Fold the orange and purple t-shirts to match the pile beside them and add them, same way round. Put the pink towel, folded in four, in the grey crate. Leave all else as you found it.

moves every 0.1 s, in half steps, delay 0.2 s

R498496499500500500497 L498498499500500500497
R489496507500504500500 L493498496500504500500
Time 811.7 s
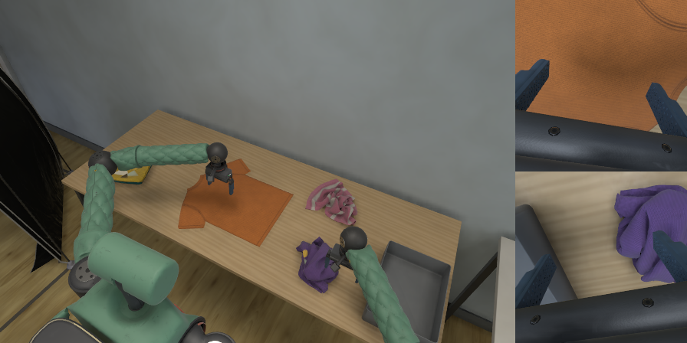C544 R584791423500600500414500551110e607754299 L462789528500600500414500551110e337751526

R474496517500510500492 L485498493500510500492
R455498531500516500500 L476498490500516500500
R444498543500520500493 L470500489500520500494
R431498552500526500500 L463500484500526500500
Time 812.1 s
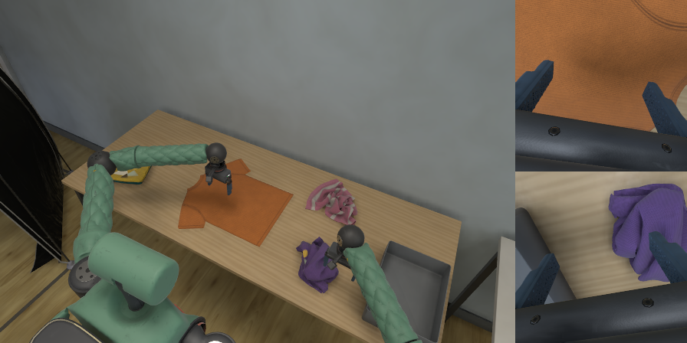C544 R581791425500600500416500555102e607754302 L461789527500600500416500554101e336751526

R424500557501530498493e513494594 L460502481500530500493
R420502559501532498500e511490598 L459502480500532500500
R419502561500534500493e508488603 L459504480500534500493
R421502562500536500500 L459506480498536499500
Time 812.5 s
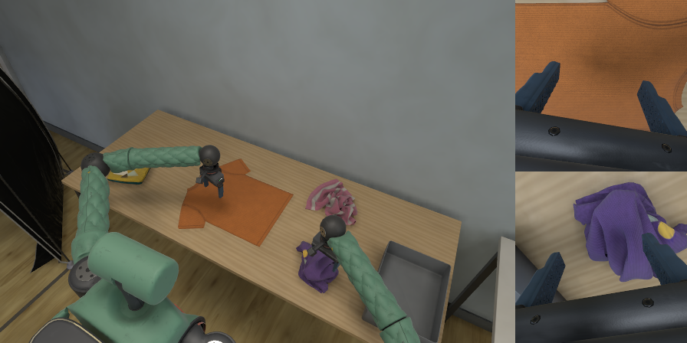C544 R567792436500600500428500570088e610753316 L454790524500600500428500570089e330752524

R422506560500536500494 L459508480498536499493
R424508557502534501500 L459512480500536500500
R426510553502534501493 L460514481500534500494e466504487
R430510554502536501500 L463514480500534500500e472508488
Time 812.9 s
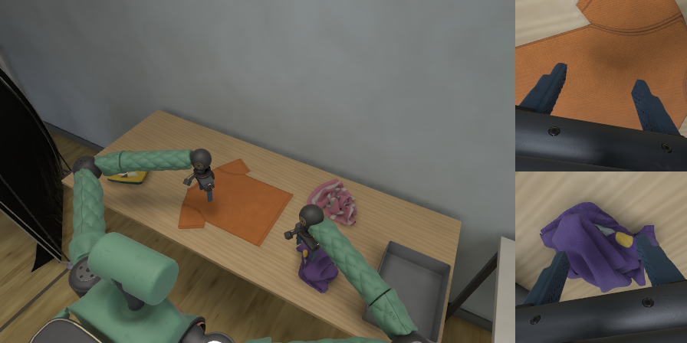C544 R551793449500600499449501586075e611751337 L445792520500600500449500586075e321754521

R431512552500536500494 L463514480500536500494e471510487
R435514549500536500500 L465520481500536500500
R436518548500536500494 L465522481500536500494
R439518547502536501500 L466522482500536500500
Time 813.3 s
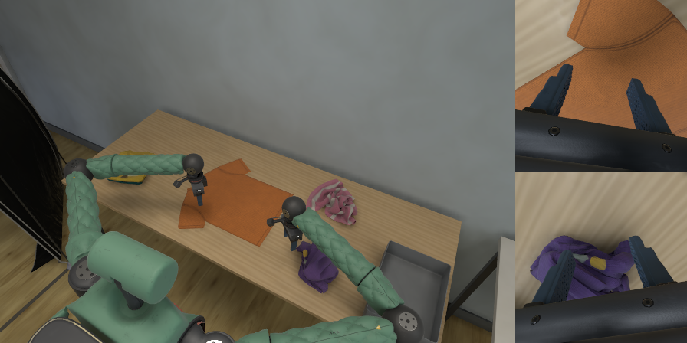C544 R536796460500600499472501596062e609750356 L437796516500600500472500596063e313755518

R441520544502536501494 L467522480500536500494
R446522540502536501500e477506573 L469524481500534500500
R449524537500536500495 L472526481500534500495
R452524537500534500500 L472528481500536500500
